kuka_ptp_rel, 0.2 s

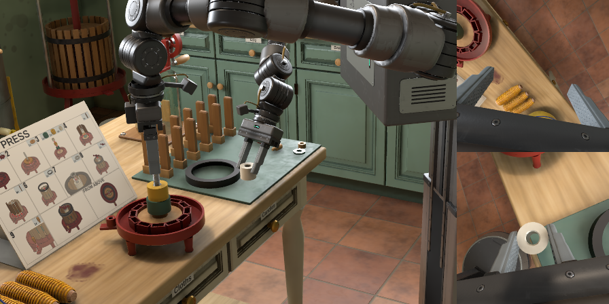R joints 52 68 -106 133 -7 -41 -112, 358 -263 100, 45 37 -82, 64 -77 0, 41. L joints 110 14 -113 80 -75 23 155, 594 151 331, 0 0 -100, 0 100 0, 110. Torso joints 850. Base. Camera 573 1552 916, -8 -92 -39, -99 12 -6

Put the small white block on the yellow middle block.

R: PTP_REL {A1 10.89, A2 -4.48, A3 -0.89, A4 1.18, A5 -12.70, A6 -1.03, A7 14.98}
R: GRIP(30.9)
L: PTP_REL {A1 0.01, A2 -0.04, A3 -0.03, A4 -0.11, A5 -0.02, A6 0.06, A7 -0.08}
